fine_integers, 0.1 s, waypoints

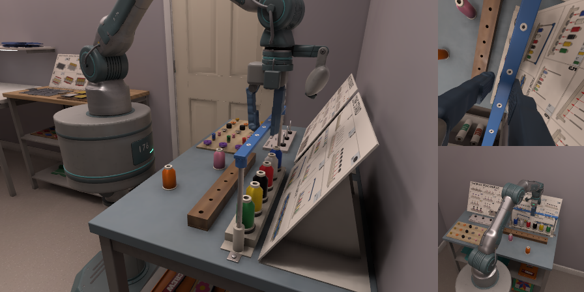R 655 -219 200, 0 0 -100, 100 -9 0, 31. Base. Camera 716 -834 395, -27 89 -37, 95 30 1
65493,-21941,20036,-23196,-21172,37,3054,0,0,0

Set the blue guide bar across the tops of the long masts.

65663,-21969,23296,-23180,-21243,-103,3054,-6,-6,-7
